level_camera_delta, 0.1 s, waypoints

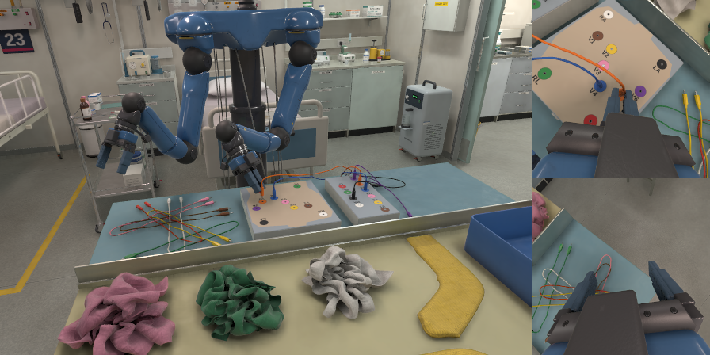R -519 443 1065, -31 80 -52, -86 0 51, 94. L -42 537 1067, 48 76 -43, -68 0 -74, 11. Base. Camera 630, -1 42 91, 100 3 0

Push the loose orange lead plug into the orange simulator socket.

R500499500500500500500 L500512500500500500490 B500500500
